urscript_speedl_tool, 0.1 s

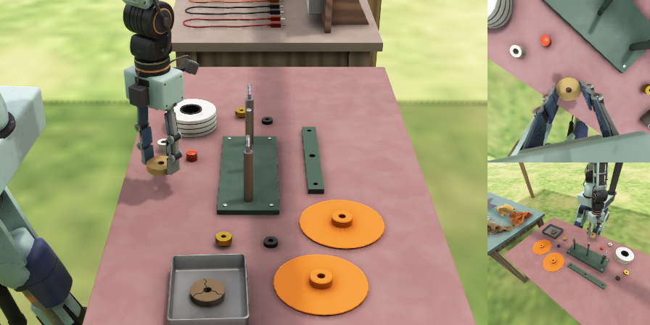R -166 737 1286, 1 100 0, 80 -1 -60, 53. Base. Camera 805, 0 50 86, 100 1 0

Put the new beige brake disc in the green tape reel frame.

speedl(in_tool([0.053, 0.049, -0.229, -0.03, 0.02, -0.64]), a=5)
rq_move(174)
set_base([0.000, 0.000, 0.00])
